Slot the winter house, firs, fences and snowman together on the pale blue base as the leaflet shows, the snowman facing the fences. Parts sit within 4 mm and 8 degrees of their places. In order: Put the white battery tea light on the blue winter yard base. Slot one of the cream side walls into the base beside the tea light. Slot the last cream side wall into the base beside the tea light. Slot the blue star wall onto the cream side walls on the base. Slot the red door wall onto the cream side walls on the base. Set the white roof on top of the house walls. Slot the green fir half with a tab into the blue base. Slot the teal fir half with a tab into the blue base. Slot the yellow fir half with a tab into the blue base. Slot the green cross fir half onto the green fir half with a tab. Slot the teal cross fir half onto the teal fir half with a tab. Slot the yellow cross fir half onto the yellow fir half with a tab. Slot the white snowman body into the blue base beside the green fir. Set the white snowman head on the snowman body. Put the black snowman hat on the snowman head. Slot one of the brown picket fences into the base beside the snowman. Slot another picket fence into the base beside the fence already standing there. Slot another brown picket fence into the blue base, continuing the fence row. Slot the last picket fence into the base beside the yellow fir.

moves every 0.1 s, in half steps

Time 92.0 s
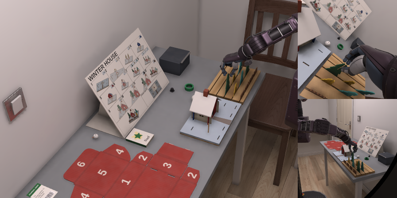C540 R574789628494600503413493548014t512526605i520553605m505553605r492534555l482533550e659725630

R500528498
R500520498
R500512498
hold
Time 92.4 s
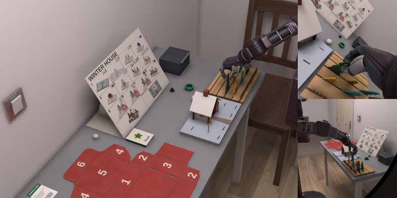C540 R574793628494600503412493548014t512526605i520553605m505553605r492534555l482533550e659728630

hold
hold
Rt500507500i500495500m500495500
hold
Rt500507500i500494500m500494500
